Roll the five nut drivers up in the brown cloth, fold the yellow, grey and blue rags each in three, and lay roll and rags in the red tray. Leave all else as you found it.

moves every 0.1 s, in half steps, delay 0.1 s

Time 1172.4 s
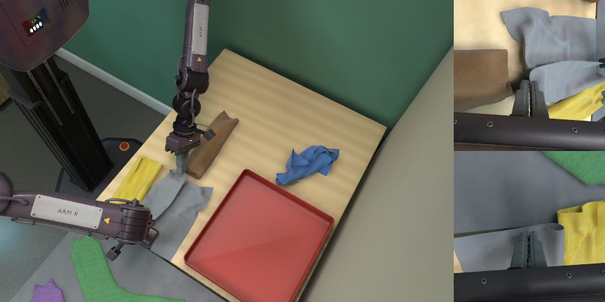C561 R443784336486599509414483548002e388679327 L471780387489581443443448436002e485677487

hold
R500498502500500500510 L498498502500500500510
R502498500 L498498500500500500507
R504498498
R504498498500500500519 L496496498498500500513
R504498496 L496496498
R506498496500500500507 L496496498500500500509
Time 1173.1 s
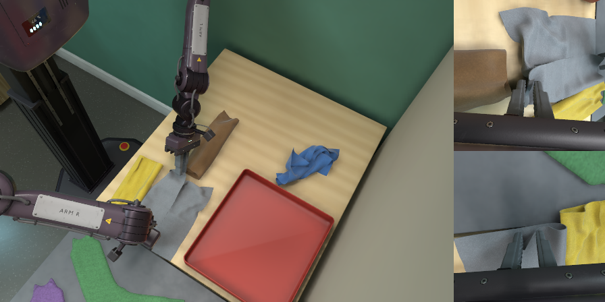C561 R444783336486599509414483548021e389679328 L471780386489581442443447437012e485677486

R506498496 L494496498
R504498498500500500504 L494496498500500500516
R504498500 L496496500
R502498500 L498496500
R500498500
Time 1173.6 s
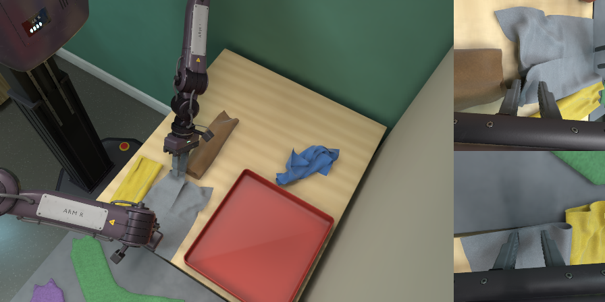C561 R446783334485598510414483548032e391679328 L470779385489581442443447437024e485677486

hold
hold
R500490500 L498490508
R502482498 L500480516
R506474496 L506468524
R508470496 L506464526502500500503
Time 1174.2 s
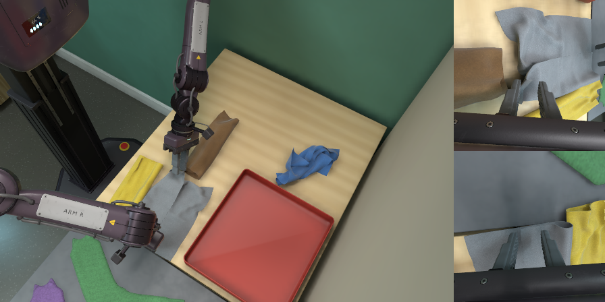C561 R446782334486598510414483548032e391678328 L470777387489581442443447437024e486676488

R508474496498500498500 L504470520506492502500
R508482496 L502478508510484506500
R506488494498500496500 L502484502514476508500
R506490496498500494500 L504488496516472510500
R504492496496502496500 L506490496518470510500
